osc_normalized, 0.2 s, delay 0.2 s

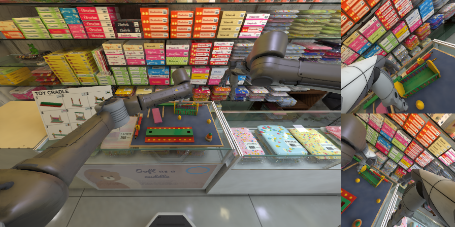R 615 -270 1181, 0 0 -100, 100 0 0, 104, tips 9 -10 133, 26 112 135, 6 113 135, -11 43 71. L 769 -74 1017, -2 2 -100, -100 9 2, 92, tips 10 3 134, 25 -105 135, 6 -105 135, -11 -43 71. Base. Head 0 43. Camera 140 -2 1479, 73 0 -68, 0 -100 0

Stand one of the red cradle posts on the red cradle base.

[0.000, -0.003, 0.000, 0.000, 0.000, 0.000, -1.00, 0.000, 0.000, 0.000, 0.000, 0.000, 0.000, 0.000, 0.000, 0.000, 0.000, 0.000, 0.000, 0.039, -0.067, -0.025, -0.009, 0.007, -0.018, -0.77, 0.000, 0.000, 0.000, 0.000, 0.000, 0.000, 0.000, 0.000, 0.000, 0.000, 0.000, 0.000, 0.000, 0.000, 0.000, 0.000, 0.000]
